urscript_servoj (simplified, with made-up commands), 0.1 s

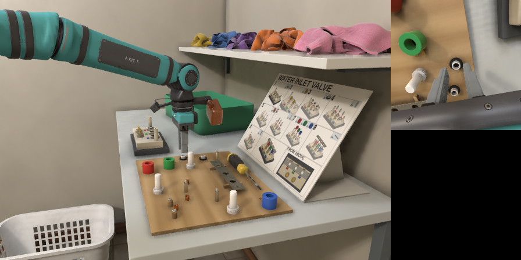R joints -8 16 91 0 73 27, 802 103 50, 0 0 -100, 32 95 0, 26. Camera 323 -680 376, 54 80 -28, 83 -56 -1
servoj([-0.1385, 0.2814, 1.5933, -0.0038, 1.2654, 0.4667])
rq_move(196)

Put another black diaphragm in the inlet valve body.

servoj([-0.1386, 0.2858, 1.6038, -0.0043, 1.2503, 0.4662])
